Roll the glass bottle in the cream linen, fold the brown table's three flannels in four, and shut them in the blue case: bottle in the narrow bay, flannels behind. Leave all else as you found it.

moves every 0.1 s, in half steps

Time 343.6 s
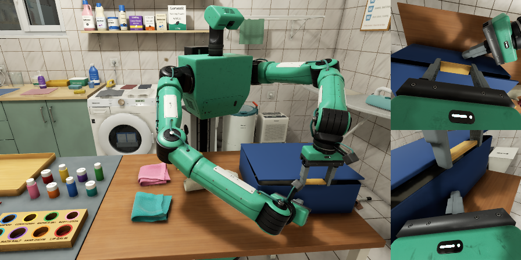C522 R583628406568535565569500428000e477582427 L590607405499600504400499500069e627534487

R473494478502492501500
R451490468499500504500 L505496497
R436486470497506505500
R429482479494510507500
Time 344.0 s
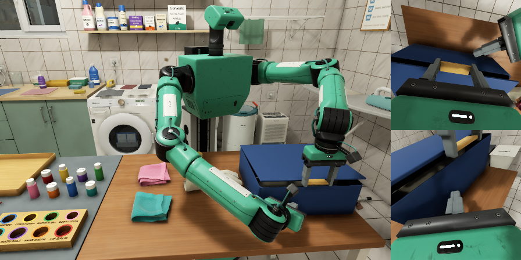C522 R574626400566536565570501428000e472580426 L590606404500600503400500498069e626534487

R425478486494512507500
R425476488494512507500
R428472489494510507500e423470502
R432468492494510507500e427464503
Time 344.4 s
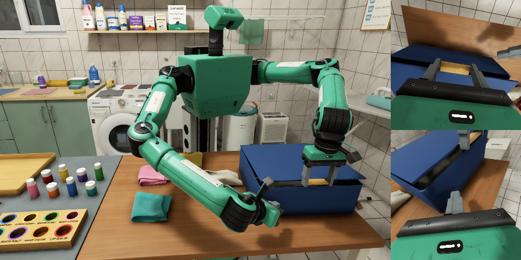C522 R558622396570543557563501422000e452574425 L590606404500600503400500498069e626534487

R436466497494512507500
R441464503495512509500
R445460510496510507500
R447454521496510507500
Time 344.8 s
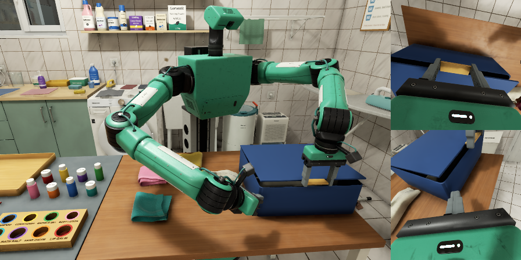C522 R544614397572549549556501417000e434567428 L590606404500600503400500498069e626534487

R449448530496510507500
R453446537496510507500
R458444540496510507500
R462444542497510505500
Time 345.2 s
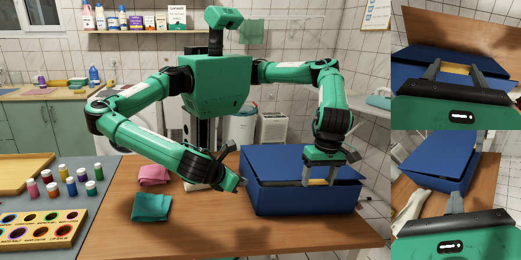C522 R533602404573554541548501412000e418558435 L590606404500600503400500498069e626534487

R468448543499512504500e449466530
R474446543499514504500
R480448544499516502500
R481448549500516500500
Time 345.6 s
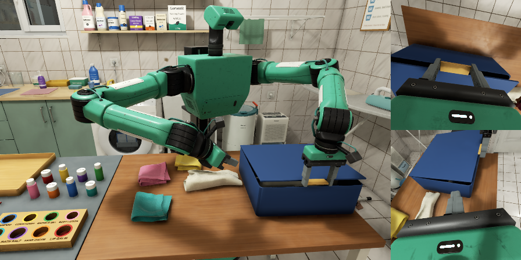C522 R527591413576557532538501407000e405551443 L590606404500600503400500498069e626534487

R484448552500516500500
R488448553500516500500
R492460544500512500500
R496472532500508500500
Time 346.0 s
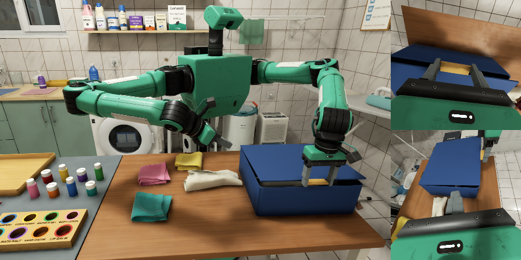C522 R524581424579557523527501404000e397548451 L590606404500600503400500498069e626534487

R499484518
hold
hold
hold
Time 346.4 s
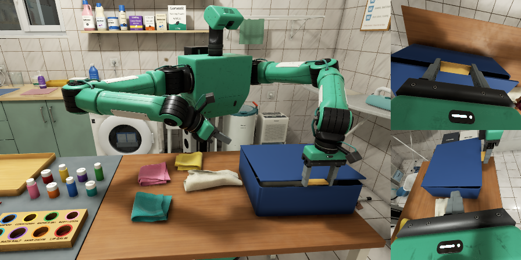C522 R524579425580557521525501403000e395548452 L590606404500600503400500498069e626534487

hold
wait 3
L499482504494498498505
R501500502500502500500 L500464506490498499500
L502444509490498499500
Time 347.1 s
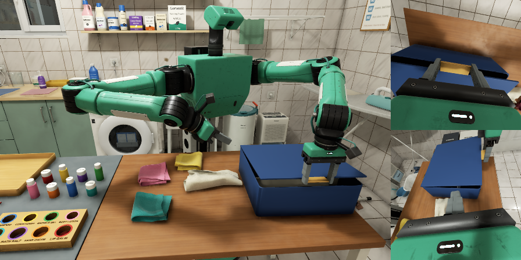C522 R524580425580557521525501403000e395548452 L590603404500600498400500498070e629531489

R499496504500500500500 L501436513492498500500
R499496502 L500432516494496498500
L501436519
L501436521499496498500
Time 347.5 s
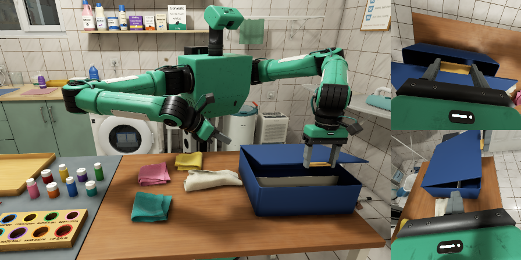C522 R524580425580557521525501403000e395548452 L590590407499600493400499498070e633523494

L502434523
L501436527499496498500
L500438529496496499505
L499438533
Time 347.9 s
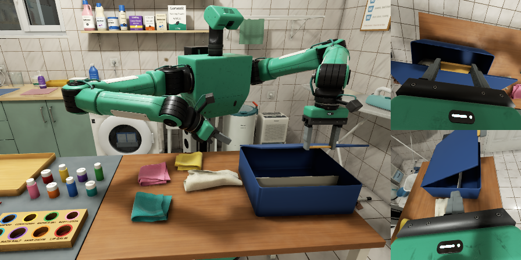C522 R524580425580557521525501403000e395548452 L590577412500600490400500499070e637515499

L501438535
L500442537498496499500e508464523
L500444539e511464528
L499446543498496499500e513470528
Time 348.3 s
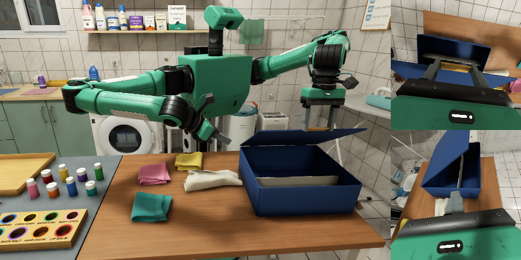C522 R524580425580557521525501403000e395548452 L590564419500599488400500499070e640507505

L498446545498496499500e513472528
L498448547498496499500e514474531
L500450548498496501500e514476531
L499454549e516476533
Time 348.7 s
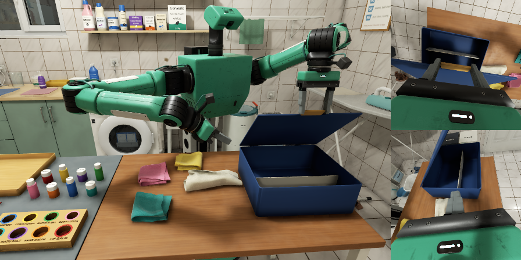C522 R524580425580557521525501403000e395548452 L590554429501599485400501498070e644501513

L499456551498498501500
L500458554
L499460556499496502500
L499464558499496502500
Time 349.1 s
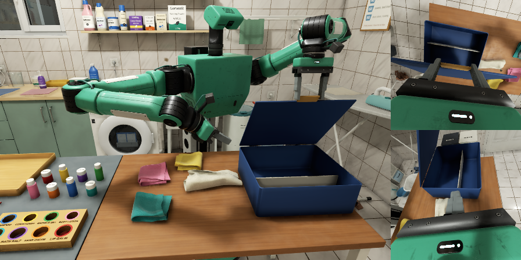C522 R524580425580557521525501403000e395548452 L589545440501599483400501498070e648496522

L498466560498498501500
L498470560
L498472562499498502500
L497474564499498502500
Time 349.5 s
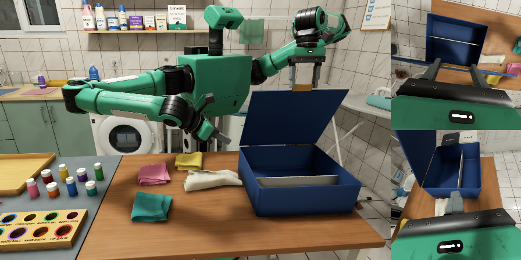C522 R524580425580557521525501403000e395548452 L589539453502598480400501498070e652493531

L499476564499498502500e515488543
L499480566499498502500e515490545
L499482566498498501500e517496544
L499486566e518498542
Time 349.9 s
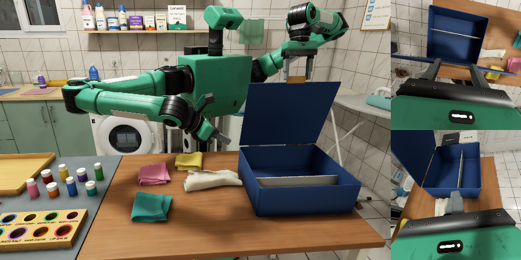C522 R524580425580557521525501403000e395548452 L589535466502597478400502497070e656490542

L499488566499498502500e518500542
L498492568499500502500e520504543
L499496566499500502500e518504542
L501498552
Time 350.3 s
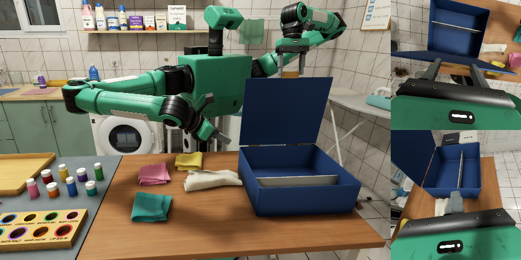C522 R524580425580557521525501403000e395548452 L588533480502597475400502497070e659490552

L500498537501500502500
L501500519
hold
hold
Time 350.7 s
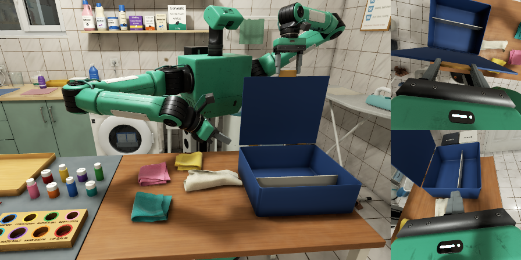C522 R524580425580557521525501403000e395548452 L588533485502597475400502497070e661490555

R495506511498502508540
R488516520495504517540
R483524524492506523540
R480530530490506528540
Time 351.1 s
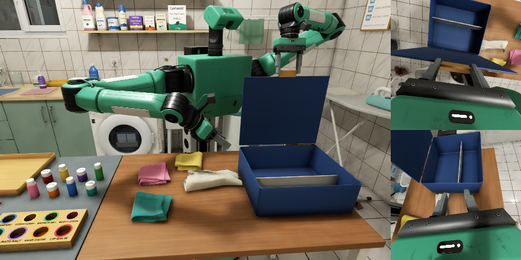C522 R521583428574565517522501402046e395547453 L588533485502597476400502497070e661490555

R479534532492506531538
R482534530492506531500
R482538530492506531500
R483540531490508530500e517490484
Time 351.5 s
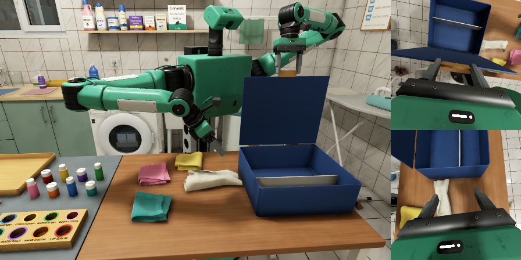C522 R517590434559580510518499402084e395546452 L588533485502597476400502497070e661490555

R485542531490508530500e520488479
R489540532492506531500
R491542533496506530500
R491546533500506531500
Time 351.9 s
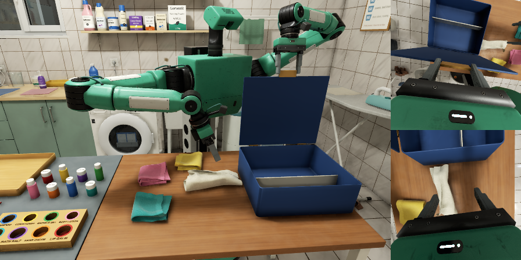C522 R514601441537593501512497401084e401544446 L588533485502597476400502497070e660490555

R491550535499506533500
R491552535499506533500
R491554535500506531500
R491554535500504531500
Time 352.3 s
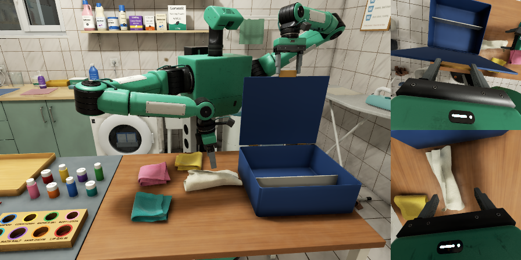C522 R512613448513599500507499400084e414545436 L588533485502597476400502497070e660490555

R493542527500504525500
R495530519500504516500e544500477
R497514512500502508500e524496488
Re509500496
